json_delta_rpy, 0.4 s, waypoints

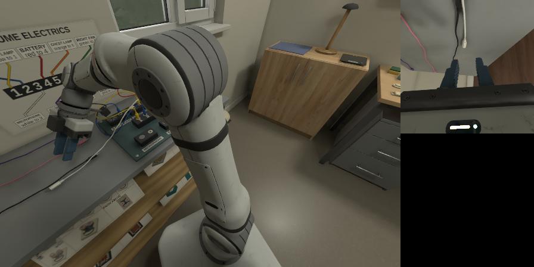R 401 374 897, -34 57 -75, -78 -61 -11, 30. Base. Camera -3 116 1245, 63 -29 -71, -42 -91 0

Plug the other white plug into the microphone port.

{"arm": {"position": {"x": -1.9, "y": 16.9, "z": -45.2}, "rotation": {"roll": 3.3, "pitch": 10.6, "yaw": -7.3}}, "base": {"forward": 0.7, "left": 0.0, "turn_left": 0.0}}
